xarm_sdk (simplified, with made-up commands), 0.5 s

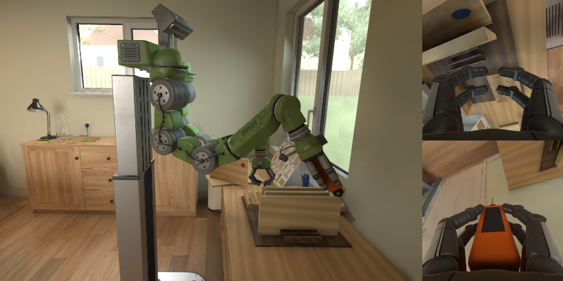R 581 -420 1106, 54 -19 -82, 34 94 0, 28, tips 18 -21 144, 18 23 145, -18 27 146, -18 -24 145. L 493 48 901, 10 -6 -99, -94 33 -11, 15, tips 19 16 130, 18 -15 131, -18 -15 130, -18 15 130. Base. Camera 235 -1094 1362, 0 98 -20, 100 0 1
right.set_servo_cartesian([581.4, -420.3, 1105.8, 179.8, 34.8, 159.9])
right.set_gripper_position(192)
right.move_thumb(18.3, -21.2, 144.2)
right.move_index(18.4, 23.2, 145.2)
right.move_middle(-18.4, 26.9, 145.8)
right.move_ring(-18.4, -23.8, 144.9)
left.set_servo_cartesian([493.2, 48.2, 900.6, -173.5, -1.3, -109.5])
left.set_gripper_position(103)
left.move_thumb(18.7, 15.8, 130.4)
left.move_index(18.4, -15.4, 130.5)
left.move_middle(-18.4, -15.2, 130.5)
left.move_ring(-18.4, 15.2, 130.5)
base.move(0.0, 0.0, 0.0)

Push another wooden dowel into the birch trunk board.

right.set_servo_cartesian([581.3, -419.7, 1106.9, 179.9, 34.9, 159.9])
right.set_gripper_position(92)
right.move_thumb(17.7, 13.8, 125.2)
right.move_index(22.4, -25.8, 112.2)
right.move_middle(-14.4, -25.1, 114.8)
right.move_ring(-14.4, 25.2, 114.9)
left.set_servo_cartesian([447.4, 98.2, 806.4, -179.1, 2.0, -118.2])
left.move_thumb(18.7, 15.7, 130.4)
left.move_index(18.4, -15.7, 130.2)
left.move_middle(-18.4, -15.5, 130.0)
left.move_ring(-18.4, 15.5, 130.0)
base.move(0.0, 0.2, 0.0)
